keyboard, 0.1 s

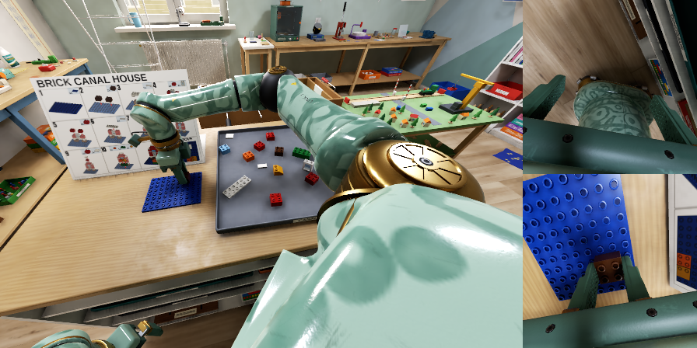R -246 400 377, 0 100 0, -20 0 98, 30. L -282 565 -33, 0 100 0, 53 0 85, 110. Base. Head -58 46. Camera 1229, 0 72 69, 100 0 0

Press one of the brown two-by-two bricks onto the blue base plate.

R> x11
